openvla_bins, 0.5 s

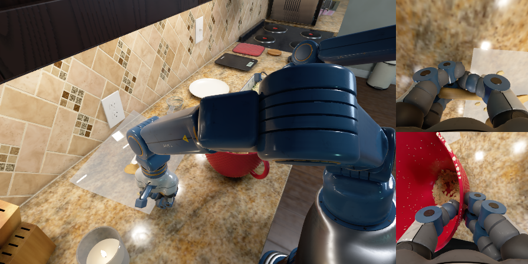R 191 -55 724, -52 69 51, 54 -20 82, 1, tips 0 -13 116, 15 11 120, -15 11 120. L -103 176 608, -2 76 65, -97 -17 17, 0, tips 0 6 107, 16 -5 110, -16 -5 110. Camera 1491, 1 -75 -66

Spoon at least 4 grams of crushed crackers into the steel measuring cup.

128 128 128 128 128 128 0 128 128 128 128 128 128 128 128 128 131 143 137 129 130 126 0 128 127 127 128 130 127 128 129 127
